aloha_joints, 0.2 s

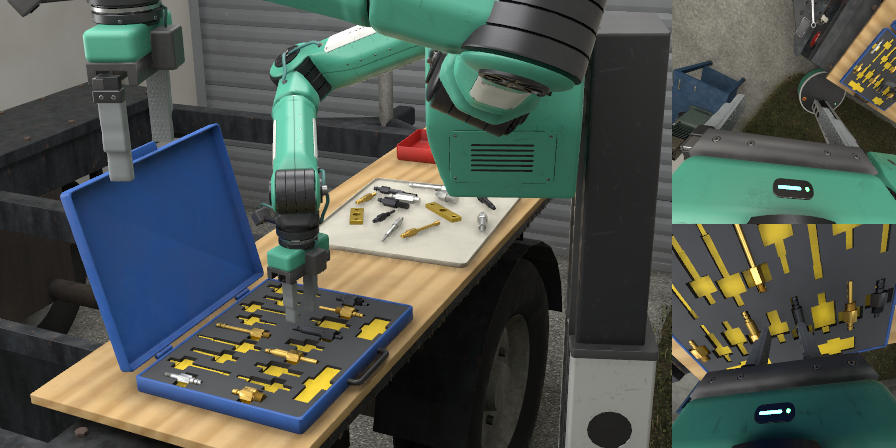R joints 67 24 -109 117 -123 76 -53, 369 -42 81, 1 -1 -100, -44 -90 0, 40. L joints 24 111 -7 107 114 -101 13, 389 560 550, 0 0 -100, 0 -100 0, 110. Torso joints 861. Base. Camera 64 1437 827, 15 -92 -37, -99 -15 -4
[0.423, 1.942, -0.121, 1.866, 1.997, -1.767, 0.235, 1.00, 1.176, 0.422, -1.907, 2.039, -2.143, 1.329, -0.927, 0.36, 0.861, 0.000, 0.000, 0.000]

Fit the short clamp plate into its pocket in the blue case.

[0.426, 1.941, -0.125, 1.865, 1.995, -1.766, 0.233, 1.00, 1.188, 0.561, -1.932, 2.108, -2.167, 1.291, -0.898, 0.36, 0.862, 0.000, 0.000, 0.000]
